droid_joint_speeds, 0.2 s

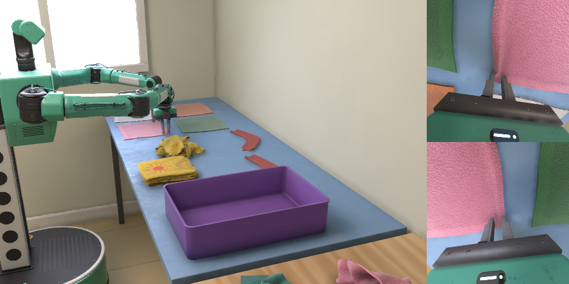R joints 85 3 -93 66 87 -85 -27, 658 69 16, 0 0 -100, 100 0 0, 16. L joints 83 45 -88 88 84 -86 -47, 653 284 16, 0 0 -100, -100 0 0, 16. Torso joints 530. Base. Camera 187 -2062 740, 30 89 -34, 94 -33 -2

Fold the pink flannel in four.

[-0.01, 0.03, 0.00, 0.07, -0.02, 0.01, 0.04, 0.91, -0.01, 0.04, 0.01, 0.04, 0.01, 0.02, 0.00, 0.91, 0.000, 0.000, 0.000, 0.00]
